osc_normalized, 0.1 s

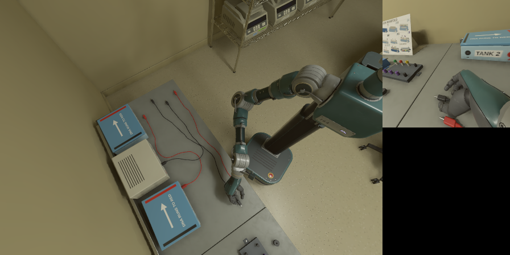R 534 -87 36, 21 68 -70, 95 -31 -2, 17, tips 15 25 124, 15 70 125, 6 44 74, -10 40 66, -21 39 60. Base. Camera 669 -237 1077, -27 -27 -92, -62 79 -5

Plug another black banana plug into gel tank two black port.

[0.003, 0.004, -0.035, 0.000, 0.000, 0.000, 0.64, 0.000, 0.000, 0.000, 0.000, 0.000, 0.000, 0.000, 0.000, 0.000, 0.000, 0.000, 0.000, 0.000, 0.000, 0.000, 0.000, 0.000, 0.000]
